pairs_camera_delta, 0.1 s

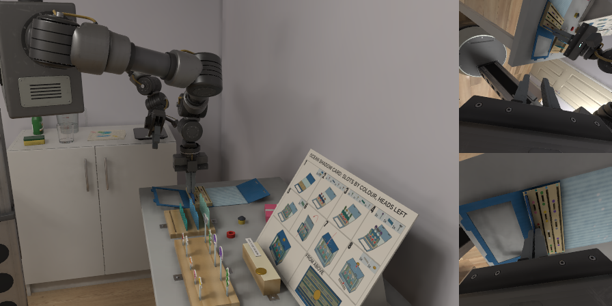R -131 121 1485, -1 95 30, 97 -6 25, 2. L -275 -37 1637, 8 78 -62, 32 -61 -73, 25. Base. Camera 602, 1 -95 -30

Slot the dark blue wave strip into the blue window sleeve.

R: position x=+0 y=+5 z=+2 grip=-2 | L: position x=+0 y=+0 z=+0 | base forward=+0 left=+0 turn_left=+0.0
